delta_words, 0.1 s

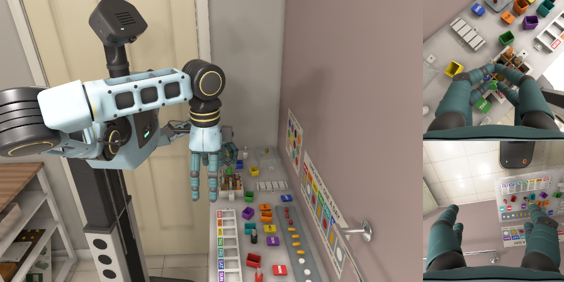R -25 375 546, 0 100 0, 15 0 99, 112, tips 19 -66 131, 19 66 131, -19 66 131, -19 -66 131. L 54 712 1151, 41 82 -41, -71 0 -70, 0, tips 18 8 130, 19 -5 131, -19 -12 131, -19 13 131. Base. Camera 831, -2 46 89, 100 5 0

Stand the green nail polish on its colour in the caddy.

R right 0 L down 15 near 1t500498499i500503498m500506498r500493498 B500500500
